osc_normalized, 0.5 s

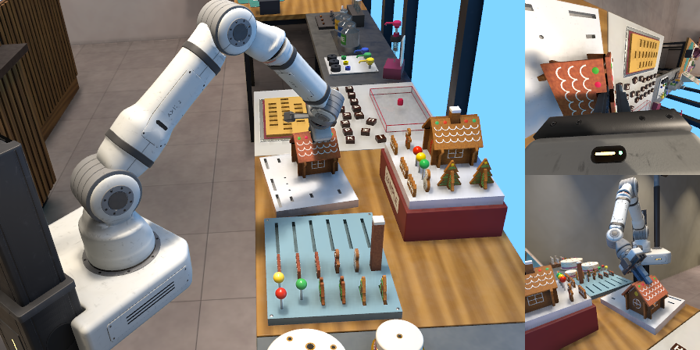R 724 -32 111, 47 53 -71, 47 54 70, 12. Base. Camera -428 -853 874, 63 56 -54, 64 -77 -6

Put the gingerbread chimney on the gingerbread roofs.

[-0.132, -0.158, 0.359, -0.032, 0.029, 0.081, 0.78, 0.000, 0.000, 0.000]
